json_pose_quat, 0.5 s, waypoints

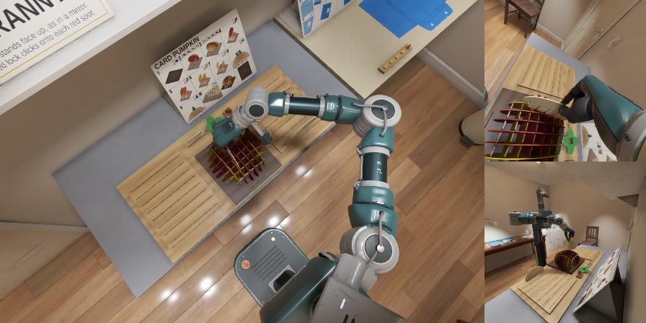R 529 -122 241, 0 6 -100, 26 96 5, 0, tips 15 39 124, 17 52 125, 7 44 67, -10 41 61, -22 40 54. Base. Camera 274 37 1082, 20 -19 -96, -65 -76 1
{"arm": {"position": [0.529, -0.122, 0.241], "rotation": [0.003, -0.133, -0.991, -0.028], "gripper": 0.000, "thumb": [0.015, 0.039, 0.124], "index": [0.017, 0.052, 0.125], "middle": [0.007, 0.044, 0.067], "ring": [-0.010, 0.041, 0.061], "little": [-0.022, 0.040, 0.054]}, "base": [0.000, 0.000, 0.000]}

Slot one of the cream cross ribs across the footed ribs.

{"arm": {"position": [0.521, -0.069, 0.206], "rotation": [0.004, -0.046, -0.998, -0.032], "thumb": [0.016, 0.044, 0.122], "index": [0.018, 0.047, 0.124], "middle": [0.007, 0.044, 0.068], "ring": [-0.010, 0.041, 0.060], "little": [-0.021, 0.040, 0.054]}}
